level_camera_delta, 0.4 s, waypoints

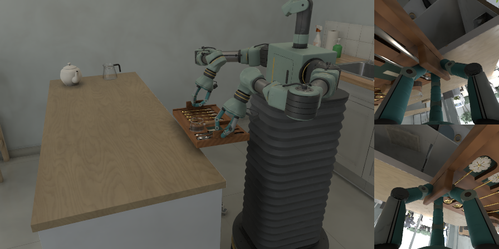R 30 548 1475, -45 88 -14, 28 0 -96, 4, tips 0 -15 145, 7 6 143, -3 6 145. L 131 548 1136, -45 88 -13, 28 1 -96, 4, tips 0 15 145, 4 -6 145, -6 -6 144. Base. Camera 1598, -1 41 91, 100 1 0

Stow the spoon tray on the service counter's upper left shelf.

R500499501500500500521t501527481i474483476m523475475 L500499500500500500523t499472480i477525475m527518475 B455535525
